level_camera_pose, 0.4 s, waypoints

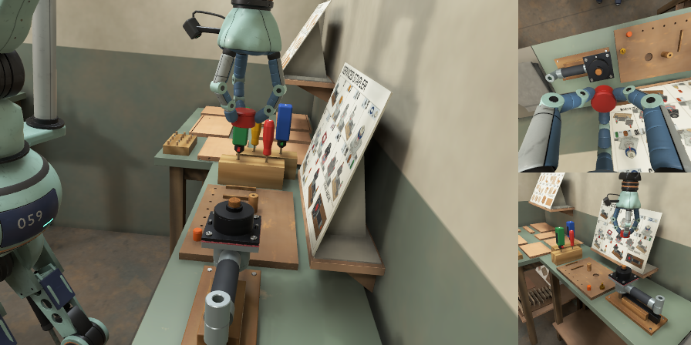R -12 139 603, -1 100 1, 70 0 72, 30, tips 0 -24 146, 19 11 146, -21 11 146. Base. Camera 466, 3 37 93, 100 -8 0
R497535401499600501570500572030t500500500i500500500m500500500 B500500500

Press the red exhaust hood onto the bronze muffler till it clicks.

R496557397499600500570500572016t500520491i475486485m526486485
